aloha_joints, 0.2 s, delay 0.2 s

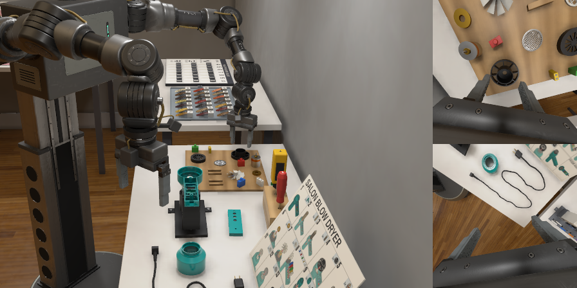R joints 110 20 -136 50 -70 39 -148, 670 -369 349, 0 0 -100, 100 -5 0, 110. L joints 80 62 -121 97 -51 -9 -140, 414 483 73, 0 0 -100, -99 -12 0, 61. Torso joints 852. Base. Camera 1305 -1054 900, -50 76 -43, 83 56 2
[1.401, 1.084, -2.114, 1.687, -0.893, -0.155, -2.452, 0.56, 1.915, 0.351, -2.381, 0.877, -1.228, 0.678, -2.580, 1.00, 0.852, 0.000, 0.000, 0.000]

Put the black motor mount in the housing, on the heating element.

[1.378, 1.070, -2.116, 1.665, -0.869, -0.155, -2.467, 0.51, 1.915, 0.349, -2.382, 0.876, -1.228, 0.678, -2.580, 1.00, 0.852, 0.000, 0.000, 0.000]
